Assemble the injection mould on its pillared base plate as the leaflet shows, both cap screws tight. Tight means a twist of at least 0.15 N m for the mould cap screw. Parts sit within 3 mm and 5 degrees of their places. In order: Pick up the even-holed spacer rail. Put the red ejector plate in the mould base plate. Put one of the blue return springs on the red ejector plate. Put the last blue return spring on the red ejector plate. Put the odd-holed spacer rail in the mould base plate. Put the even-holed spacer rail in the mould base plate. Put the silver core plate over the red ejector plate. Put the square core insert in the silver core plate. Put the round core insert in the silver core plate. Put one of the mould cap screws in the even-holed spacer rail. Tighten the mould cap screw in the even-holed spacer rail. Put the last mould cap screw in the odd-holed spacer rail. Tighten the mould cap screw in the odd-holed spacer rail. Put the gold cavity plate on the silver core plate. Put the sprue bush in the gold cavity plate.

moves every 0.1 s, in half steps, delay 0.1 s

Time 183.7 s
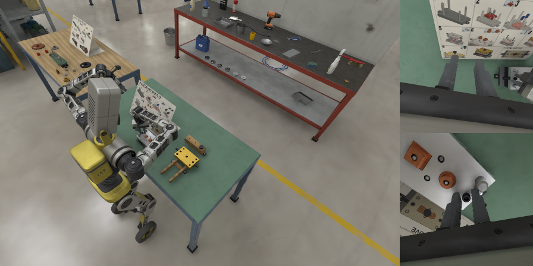C550 R416791488500600500405500468018e472730443 L384734540540586530559500419028e302723509

R500500500500434500500
R500500500500474500500
hold
hold
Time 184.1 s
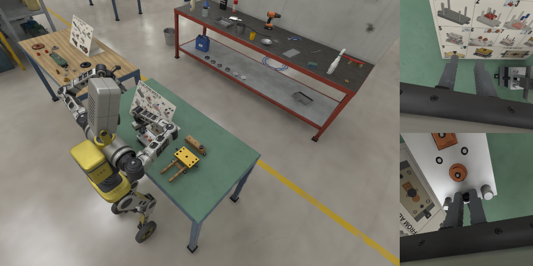C550 R416791488500600500426500433012e472729443 L384734540540587530559500419028e302723509

hold
R498500501500548500500
R498500501500594500500
R498500501500610500500
R500500500500610500500e500508500
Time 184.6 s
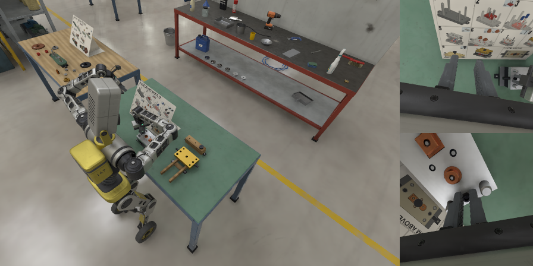C550 R416791488500600500408500461012e472729444 L384734540540586530559500419028e302723509

R500500500500612500500
R500500500500612500500
R500500500500612500500
R500500500500612500500
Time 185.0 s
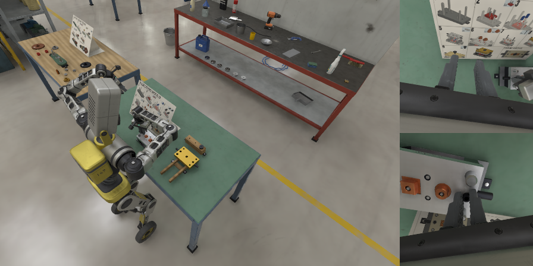C550 R416791488500600500409500541012e472731443 L384734540540587530559500419028e302724509

R500500500500612500500
R502500499500612500500
R502500499500612500500
R502500499500612500500e503514496
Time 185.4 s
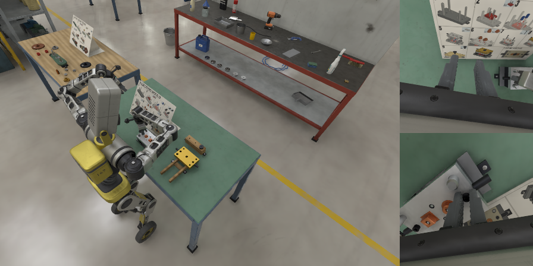C550 R416791488500600500479500598012e472731443 L384734540540586530559500419028e302724509

R502500499500614500500
R502500499500614500500
R501500497500612500500
R501500497500612500500
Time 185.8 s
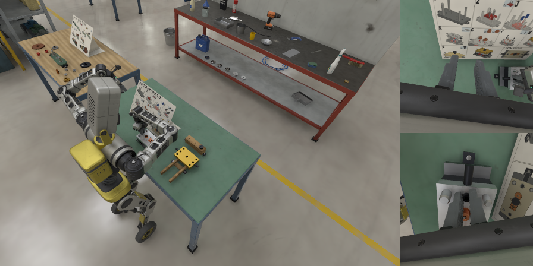C550 R416791489500600501549500587012e472733443 L384734540540586530559500419028e301723508

R501500497498612501500
R501500497498612501500
R501500497498612501500
R500500496498612501500
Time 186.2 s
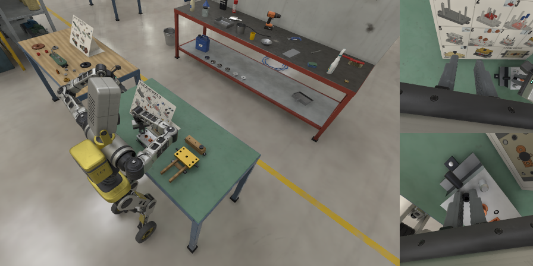C550 R416791489500600501597500523012e472735443 L384734540540587530559500419028e301723508

R500500496498612501500
R500500496498612501500
R498500496498612501500
R498500496498612501500
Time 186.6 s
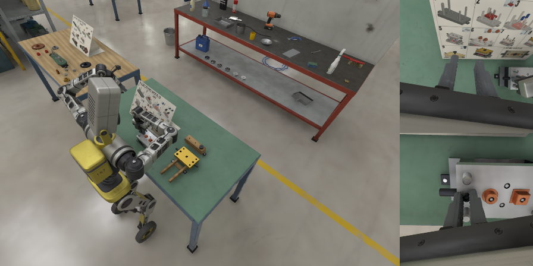C550 R416791489500600500576500435012e472737443 L384734540540587530559500419028e301723508

R498500496498612501500
R498500496498612501500
R498500496500612500500
R499500498500604500510
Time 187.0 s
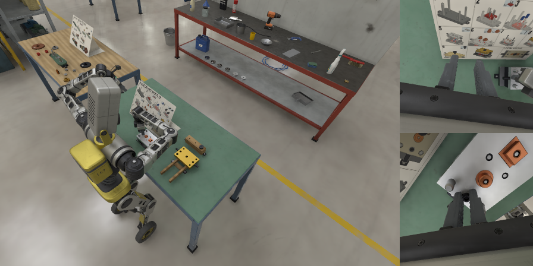C550 R416791489501600500503500400012e472739443 L384734540540587530559500419028e301723508

R497500499498566501506
hold
hold
R500500500500492500500
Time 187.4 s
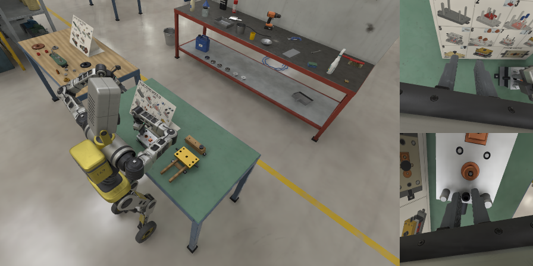C550 R416791488500600499465500406018e471740443 L384734540540586530559500419028e301723508

R500500500500454500500
R500500500501412502500
R500500500501392502500
R502500499500388500500
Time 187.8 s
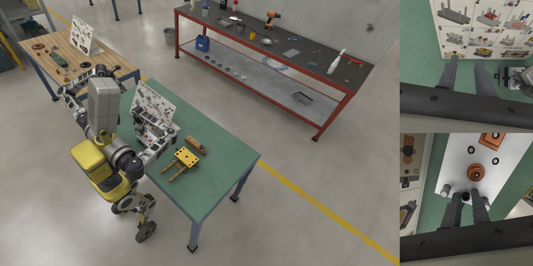C550 R416791488500600500507500400018e472738443 L384734540540586530559500419028e301723508

R500500500502388499500
R500500500500388500500
R500498500500388500500
R500498500500388500500
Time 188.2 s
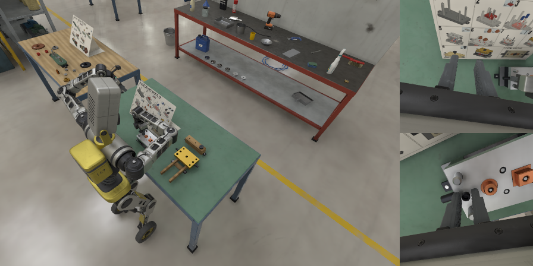C550 R416791488500600500578500438018e472735443 L384734540540586530559500419028e301723508

R500500500500388500500
R500500500500388500500
R500500500500388500500
R500500500500388500500
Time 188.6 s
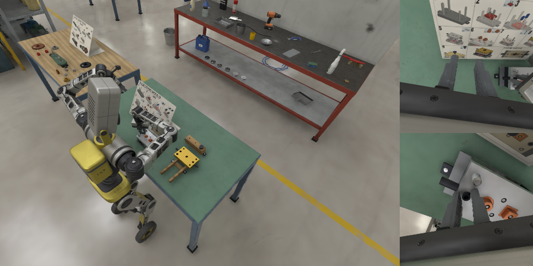C550 R416791488500600500599500515018e472734443 L384734540540586530559500419028e301723508

R500500500501388502500
R500500500501388502500
R500500500500388500500
R500500500500388500500
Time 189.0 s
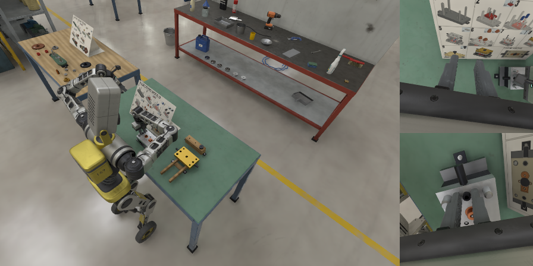C550 R416791488500600500564500577018e473733443 L384734540540586530559500419028e301723508

R500500500500388500500
R500500500500388500500
R500500500500388500500
R500500500500388500500
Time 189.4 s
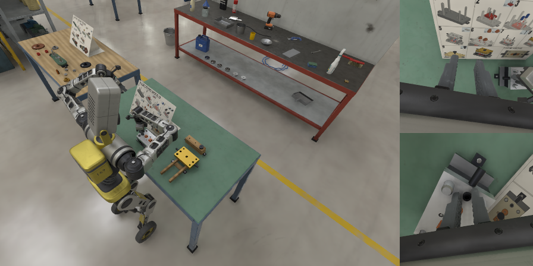C550 R416791488500600500486500599018e472731443 L384734540540586530559500419028e301723508

R500500500500388500500
R500500500500388500500
R500500500500388500500
R500500500500388500500
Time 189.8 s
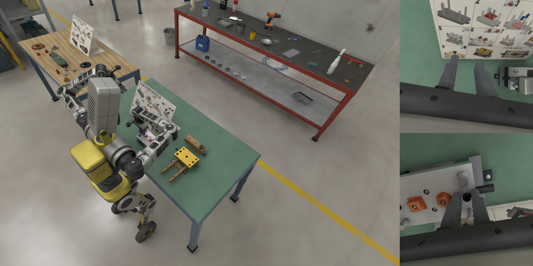C550 R416791488500600500412500548018e472730443 L384734540540586530559500419028e301723508

R500500500500388500500
R500500500500388500500
R500500500500388500500
R500500500500396500500
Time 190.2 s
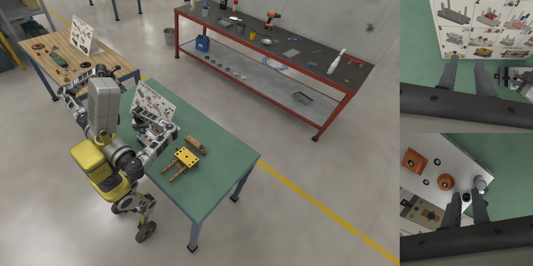C550 R416791488500600500402500478018e472730444 L384734540540586530559500419028e301723508

R500500500500434500500
R500500500500474500500
hold
R500500500500500500482
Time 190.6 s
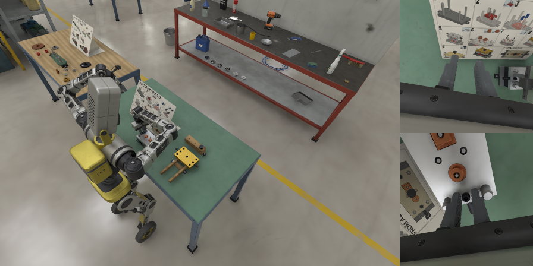C550 R416791488500600500426500433018e472729444 L384734540540586530559500419028e301723508

hold
hold
hold
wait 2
R499500498500546500500
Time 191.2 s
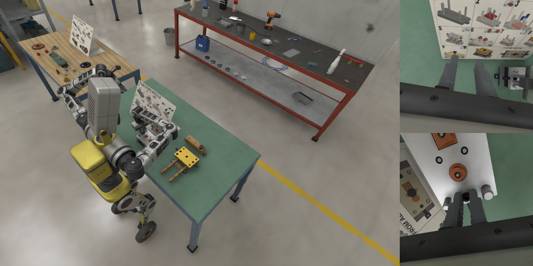C550 R416791488500600500426500433012e472729444 L384734540540587530559500419028e301723508

R499500498500592500500e498512501
R499500498500612500500
R500500500500614500500
R500500500500612500500
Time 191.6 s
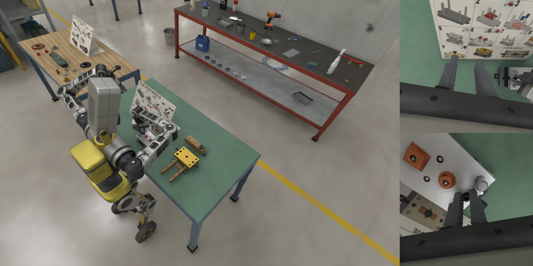C550 R416791488500600500400500491012e472731443 L384734540540587530559500419028e301723508

R500500500500612500500
R500500500500612500500
R500500500500612500500
R500500500500612500500
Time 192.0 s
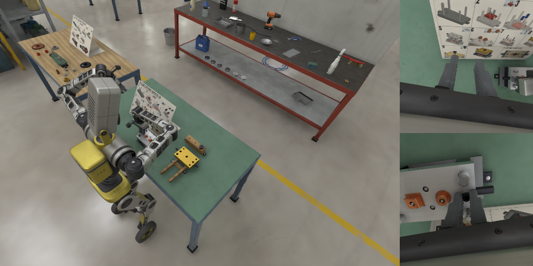C550 R416791488500600500426500567012e472731443 L384734540540586530559500419028e301723508

R502500499500612500500
R502500499500612500500
R502500499500612500500
R502500499500612500500
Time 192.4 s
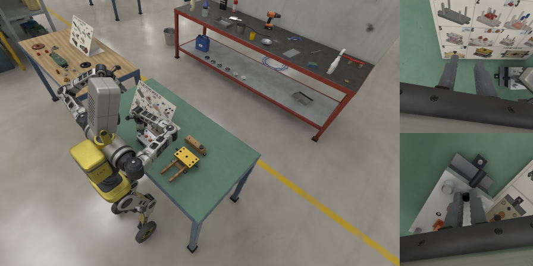C550 R416791489500600500499500600012e472732443 L384734540540586530559500419028e301723508

R501500497500612500500
R501500497500612500500
R501500497500612500500
R501500497500612500500
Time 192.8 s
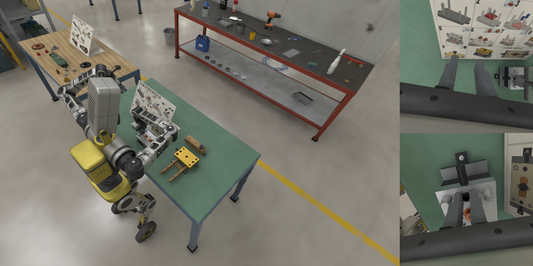C550 R416791489500600500580500560012e472733443 L384734540540587530559500419028e301723508

R501500497500612500500
R501500497500612500500
R501500497498612501500
R501500497498612501500
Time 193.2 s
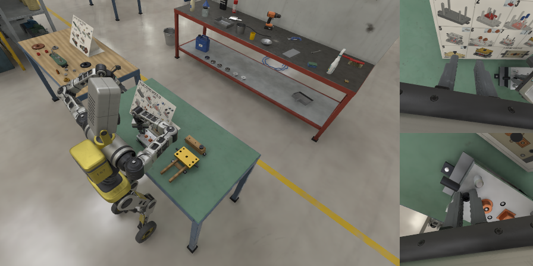C550 R416791489500600501600500492012e472734443 L384734540540587530559500419028e301723508

R501500497500612500500
R499500498500612500500
R499500498498612501500
R499500498498612501500e497516499
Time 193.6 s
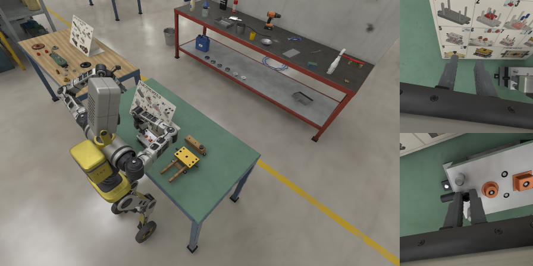C550 R416791489500600500553500415012e472736443 L384734540540587530559500419028e301723508

R499500498500612500500
R499500498500612500500
R499500498500606500510
R499500498500566500506
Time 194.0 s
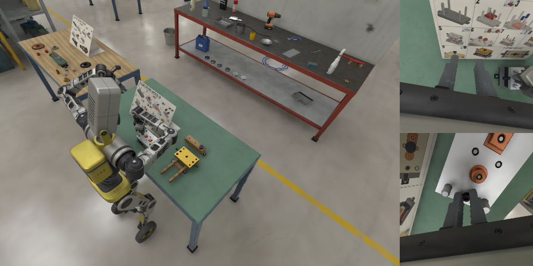C550 R416791488500600500484500401012e472739443 L384734540540587530559500419028e301723508

R499500498500524500500
hold
R500500500498492501500
R500500500498454501500
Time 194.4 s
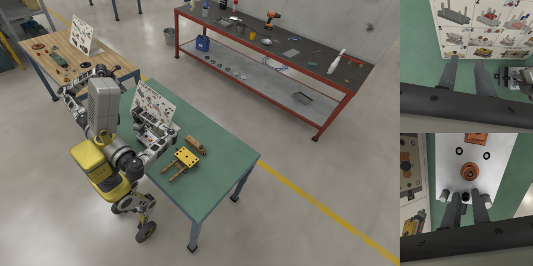C550 R416791488500600500467500406018e472739443 L384734540540586530559500419028e301723508

R500500500500412500500
R501500502502392499500
R500500500500388500500
R500500500500388500500
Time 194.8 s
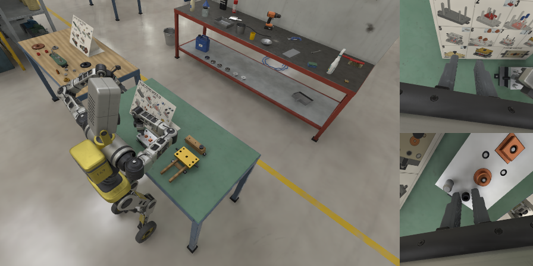C550 R416791488501600500537500407018e472737443 L384734540540586530559500419028e301723508

R500500500500388500500
R500500500500388500500
R500500500500388500500
R500500500500388500500
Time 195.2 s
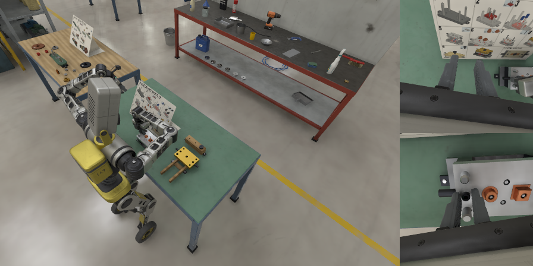C550 R416791488501600500594499465018e472735443 L384734540540586530559500419028e301723508

R500500500500388500500
R500500500500388500500
R500500500500388500500
R500500500500388500500
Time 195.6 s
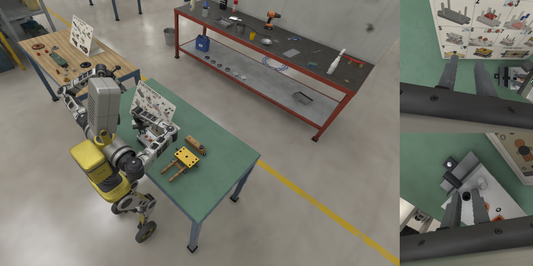C550 R416791488501600500593499535018e472734443 L384734540540586530559500419028e301723508

R500500500500388500500
R500500500500388500500
R500500500500388500500
R500500500500388500500
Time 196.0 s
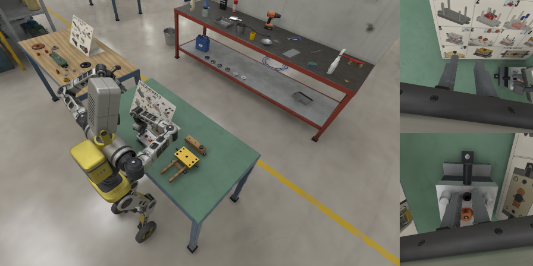C550 R416791488500600501537499593018e472732443 L384734540540586530559500419028e301723508

R500500500500388500500
R500500500500388500500
R500500500500388500500
R500500500500388500500
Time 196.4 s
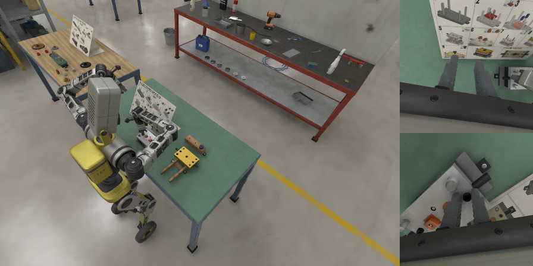C550 R416791488500600501448499585018e473731443 L384734540540586530559500419028e301723508

R500500500500388500500
R500498500499388498500
R500498500499388498500
R500500500500388500500
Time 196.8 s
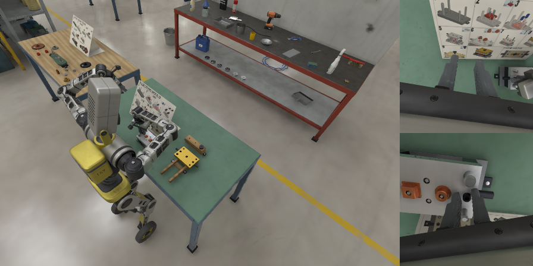C550 R416791488500600500404500529018e472730443 L384734540540586530559500419028e301723508

R500502500500388500500
R500500500500388500500
R500500500500396500500
R500500500500434500500
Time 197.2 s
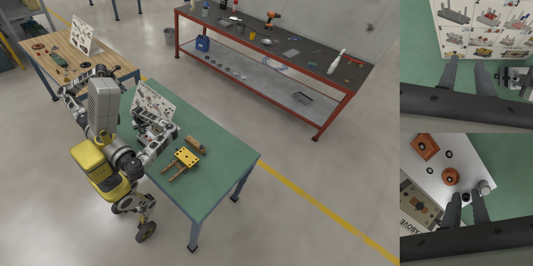C550 R416791488500600500418500442018e472729444 L384734540540586530559500419028e301723508

R500500500500474500500
R500500500
R500500500500500500482
hold
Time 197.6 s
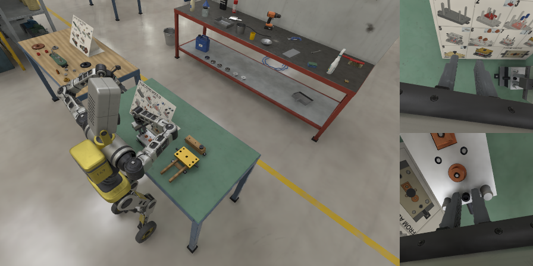C550 R416791488500600500426500433016e472729444 L384734540540586530559500419028e301723508

hold
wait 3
R499500498500546500500e498512501
R499500498500594500500
R499500498498612501500
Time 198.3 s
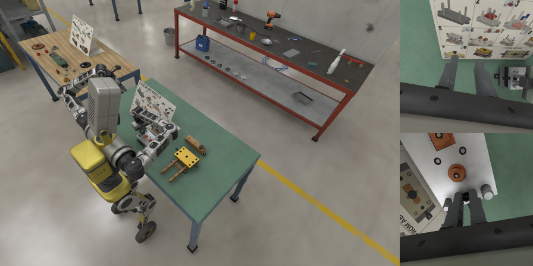C550 R416791488500600500418500443012e472730444 L384734540540587530559500419028e301723508

R500500500498612501500
R500500500500612500500
R500500500500612500500
R500500500500612500500
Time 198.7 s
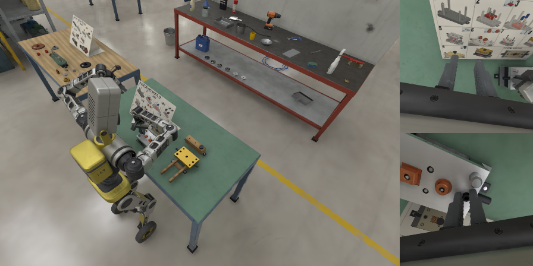C550 R416791488500600500402500521012e472731443 L384734540540586530559500419028e301723508

R500500500500614500500
R500500500500612500500
R502500499500612500500
R502500499500612500500
